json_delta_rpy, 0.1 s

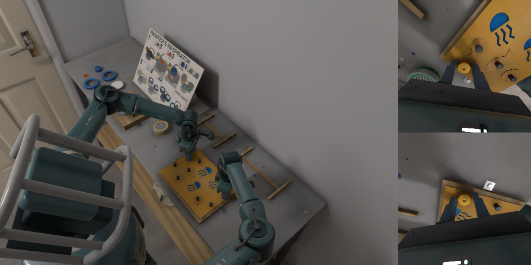R 507 21 35, 0 0 -100, -87 -50 0, 38. L 505 246 36, -1 -1 -100, -86 -51 1, 38. Base. Camera 86 -356 1049, 39 51 -77, 79 -61 0

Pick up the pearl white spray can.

{"right": {"position": {"x": 2.6, "y": -0.8, "z": 8.4}, "rotation": {"roll": 0.5, "pitch": -0.1, "yaw": 0.0}}, "left": {"position": {"x": -0.5, "y": -2.9, "z": 6.2}, "rotation": {"roll": -0.5, "pitch": -0.2, "yaw": -0.2}}}
